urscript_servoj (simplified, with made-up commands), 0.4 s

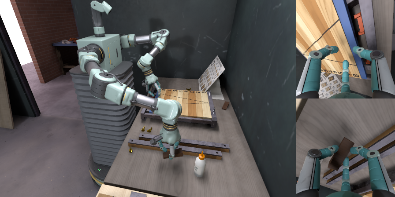R joints 84 55 -104 63 -106 83 56, 550 -484 79, 2 5 -100, -29 96 4, 31, tips 0 -29 147, 17 12 144, -18 11 145. L joints 99 8 -119 128 -148 87 -68, 401 3 127, 38 -4 -93, -92 -16 -37, 43, tips 0 30 147, 26 -15 147, -26 -15 147. Torso joints 432. Base. Camera 595 -1042 663, -21 85 -48, 97 23 -3
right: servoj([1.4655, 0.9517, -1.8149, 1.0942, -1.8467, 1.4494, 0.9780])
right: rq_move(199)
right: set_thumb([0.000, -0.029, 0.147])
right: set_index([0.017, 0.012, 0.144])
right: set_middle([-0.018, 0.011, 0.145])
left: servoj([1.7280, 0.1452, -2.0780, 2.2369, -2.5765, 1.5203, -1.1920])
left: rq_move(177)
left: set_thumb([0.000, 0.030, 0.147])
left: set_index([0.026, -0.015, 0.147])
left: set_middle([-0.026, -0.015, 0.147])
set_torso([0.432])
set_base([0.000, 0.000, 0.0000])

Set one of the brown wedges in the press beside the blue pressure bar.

right: servoj([1.5688, 1.0357, -1.7488, 1.4479, -1.8049, 1.4698, 0.9831])
right: rq_move(227)
right: set_thumb([0.000, -0.011, 0.141])
right: set_index([0.018, 0.002, 0.143])
right: set_middle([-0.017, 0.000, 0.142])
left: servoj([1.7312, 0.5198, -1.7294, 2.1726, -2.1165, 1.3488, -1.2290])
left: set_middle([-0.025, -0.015, 0.146])
